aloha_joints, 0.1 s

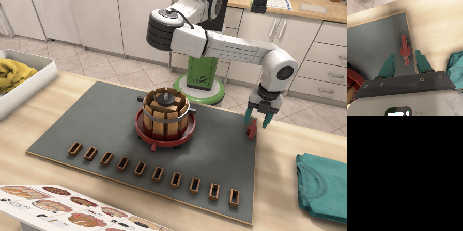R joints 16 94 -100 126 87 -80 115, 683 272 78, 0 0 -100, 9 100 0, 54. Torso joints 382. Base. Camera 1292 97 614, -71 -15 -69, -24 97 5
[0.281, 1.640, -1.741, 2.199, 1.527, -1.392, 2.006, 0.58, 0.382, 0.000, 0.000, 0.000]

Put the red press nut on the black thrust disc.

[0.282, 1.637, -1.743, 2.202, 1.521, -1.390, 2.007, 0.58, 0.382, 0.000, 0.000, 0.000]
